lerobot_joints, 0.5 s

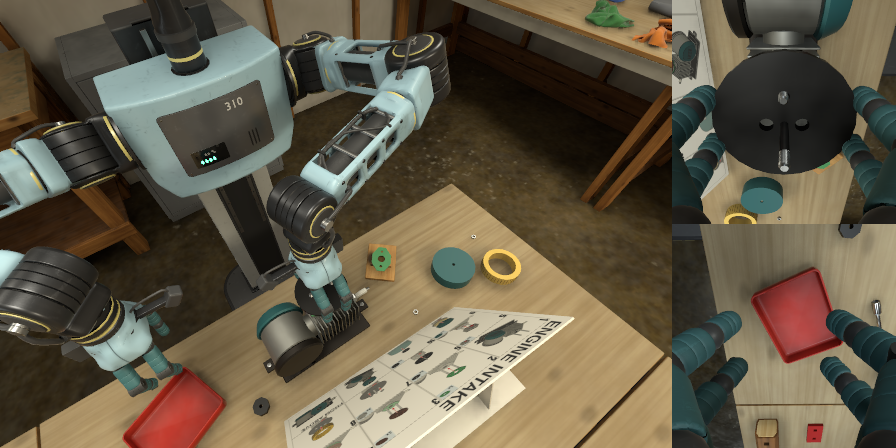R joints 127 66 -117 118 106 -89 49, 411 -264 216, 0 0 -100, 100 0 0, 54, tips 18 -35 131, 19 35 131, -19 34 131, -19 -35 131. L joints 107 17 -102 93 106 -83 73, 446 6 185, 0 0 -100, -100 1 0, 84, tips 19 50 132, 19 -50 131, -19 -49 131, -19 50 131. Torso joints 653. Base. Camera 706 -87 723, -54 28 -79, 54 84 -7
{"right_j1.pos": 127.0, "right_j2.pos": 65.6, "right_j3.pos": -117.2, "right_j4.pos": 118.2, "right_j5.pos": 105.9, "right_j6.pos": -89.1, "right_j7.pos": 48.8, "right_grip.pos": 48, "right_thumb_x.pos": 18.3, "right_thumb_y.pos": -34.9, "right_thumb_z.pos": 131.0, "right_index_x.pos": 18.6, "right_index_y.pos": 34.9, "right_index_z.pos": 131.1, "right_middle_x.pos": -18.6, "right_middle_y.pos": 34.5, "right_middle_z.pos": 131.2, "right_ring_x.pos": -18.6, "right_ring_y.pos": -34.7, "right_ring_z.pos": 131.1, "left_j1.pos": 107.2, "left_j2.pos": 16.8, "left_j3.pos": -101.6, "left_j4.pos": 92.8, "left_j5.pos": 106.1, "left_j6.pos": -83.1, "left_j7.pos": 72.9, "left_grip.pos": 75, "left_thumb_x.pos": 18.9, "left_thumb_y.pos": 50.0, "left_thumb_z.pos": 131.5, "left_index_x.pos": 18.6, "left_index_y.pos": -49.7, "left_index_z.pos": 131.3, "left_middle_x.pos": -18.6, "left_middle_y.pos": -49.4, "left_middle_z.pos": 131.5, "left_ring_x.pos": -18.6, "left_ring_y.pos": 49.7, "left_ring_z.pos": 131.4, "t1.pos": 653.3, "forward.pos": 0.0, "left.pos": 0.0, "turn_left.pos": 0.0}

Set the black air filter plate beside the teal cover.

{"right_j1.pos": 127.0, "right_j2.pos": 65.6, "right_j3.pos": -117.2, "right_j4.pos": 118.2, "right_j5.pos": 105.9, "right_j6.pos": -89.1, "right_j7.pos": 48.8, "right_grip.pos": 48, "right_thumb_x.pos": 18.3, "right_thumb_y.pos": -35.1, "right_thumb_z.pos": 131.0, "right_index_x.pos": 18.6, "right_index_y.pos": 35.3, "right_index_z.pos": 131.2, "right_middle_x.pos": -18.6, "right_middle_y.pos": 34.9, "right_middle_z.pos": 131.2, "right_ring_x.pos": -18.6, "right_ring_y.pos": -35.1, "right_ring_z.pos": 131.2, "left_j1.pos": 109.0, "left_j2.pos": 16.8, "left_j3.pos": -99.5, "left_j4.pos": 91.7, "left_j5.pos": 108.0, "left_j6.pos": -86.0, "left_j7.pos": 72.3, "left_grip.pos": 61, "left_thumb_x.pos": 18.6, "left_thumb_y.pos": 40.2, "left_thumb_z.pos": 132.3, "left_index_x.pos": 18.6, "left_index_y.pos": -32.0, "left_index_z.pos": 132.0, "left_middle_x.pos": -18.6, "left_middle_y.pos": -32.3, "left_middle_z.pos": 132.1, "left_ring_x.pos": -18.6, "left_ring_y.pos": 31.4, "left_ring_z.pos": 132.1, "t1.pos": 653.3, "forward.pos": 0.1, "left.pos": 0.0, "turn_left.pos": 0.0}
